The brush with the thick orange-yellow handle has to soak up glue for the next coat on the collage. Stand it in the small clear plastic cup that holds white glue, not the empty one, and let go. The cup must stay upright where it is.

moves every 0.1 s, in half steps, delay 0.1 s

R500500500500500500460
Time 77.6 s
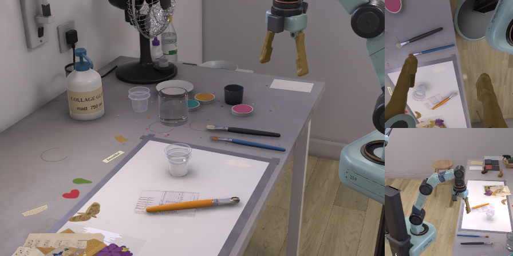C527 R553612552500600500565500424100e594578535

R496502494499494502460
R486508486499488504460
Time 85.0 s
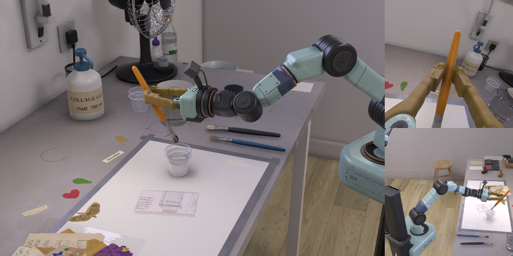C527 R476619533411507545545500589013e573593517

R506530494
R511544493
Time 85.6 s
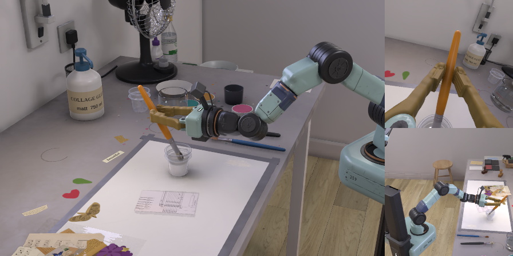C527 R479631531411506545545500589013e570596516

R505526498
R505518498
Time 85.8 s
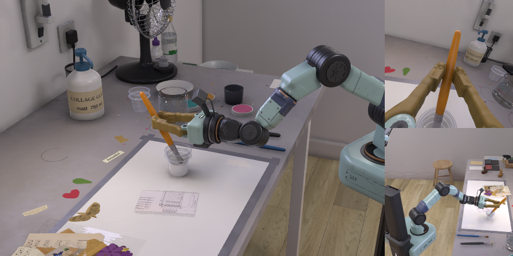C527 R480635530411506545545500589013e569597515

R503512499
R502508501
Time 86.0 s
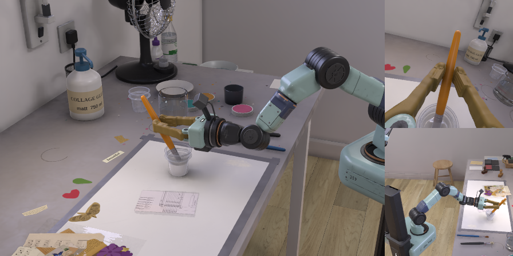C527 R480636530411507545545500589013e569598514

R500504500
R500502500
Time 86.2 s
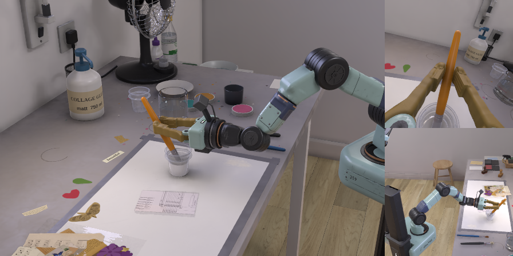C527 R480637530411507545545500589013e568599514

hold
hold
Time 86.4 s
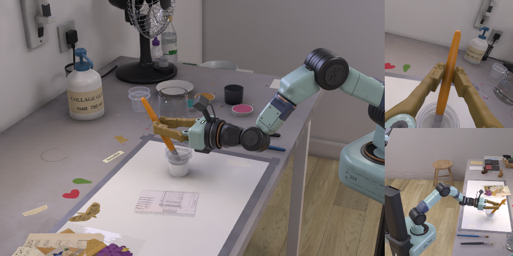C527 R480637530411507545545500589013e568599514

R500500500499502502531
hold
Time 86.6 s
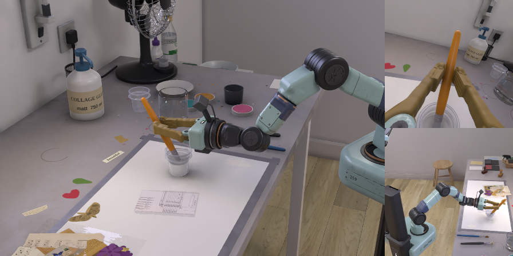C527 R480637530411507545545500589013e568599514

R500500500500500500500
R500500500
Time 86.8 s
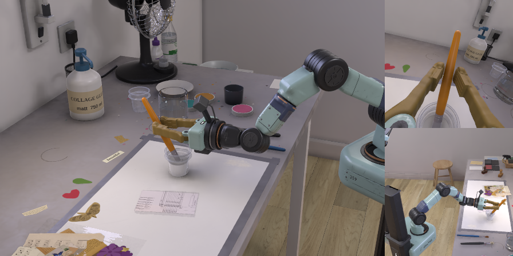C527 R480637530411506546546501589028e568599514

hold
hold
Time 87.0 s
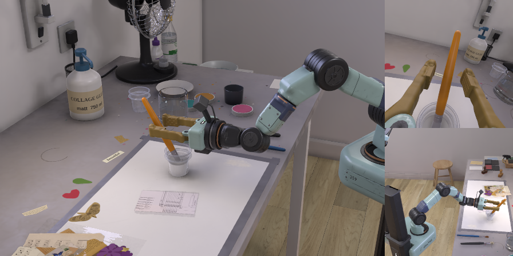C527 R480637530411506546546500589044e568599514

R506498496
R516496491
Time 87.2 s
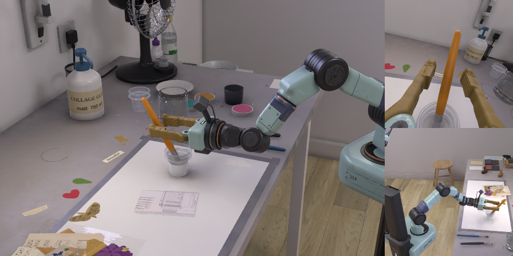C527 R480637530411506546546500589044e568599514

R531490486
R544476480
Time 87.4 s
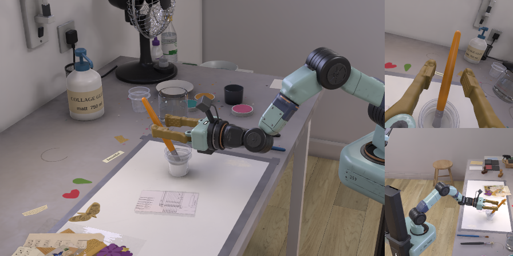C527 R483637529411506545546500589044e569598514

R547464476
R542454479
